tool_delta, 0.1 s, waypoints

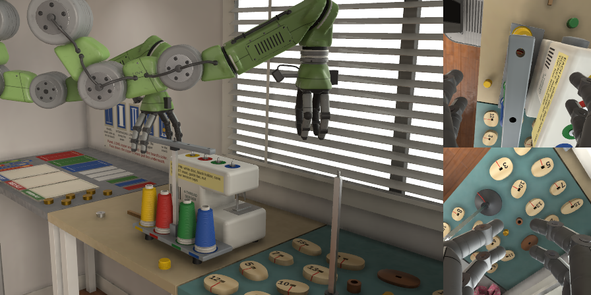R 199 215 1132, 0 100 0, -4 0 100, 30, tips 19 -23 147, 18 23 146, -18 23 146, -18 -23 146. L -179 311 1436, 0 100 0, 61 0 80, 123, tips 19 68 147, 18 -71 147, -18 -71 147, -18 71 147. Base. Camera 606, 0 22 98, 100 -1 0

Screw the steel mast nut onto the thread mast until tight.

R501500500500500500501i500501500m500501500r500499500 L509501506500500502485t500492499i500509500m500509500r500491500 B500500500
